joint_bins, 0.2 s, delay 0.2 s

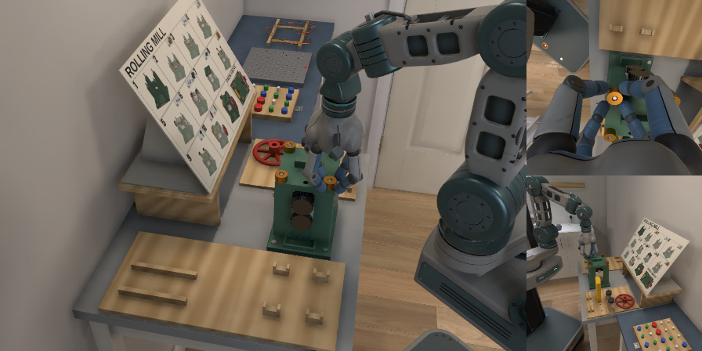R joints -82 71 -4 127 0 57 11, 358 215 172, 0 0 -100, 100 0 0, 30, tips 0 -25 158, 24 0 157, 0 24 157, -25 0 157. Torso joints 590. Base. Camera -187 835 849, 60 -49 -63, -63 -77 0

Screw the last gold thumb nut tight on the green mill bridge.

137 116 123 133 130 128 41 48 128 128 128 128 128 128 128 128 128 128 128 128 128 128 128 128
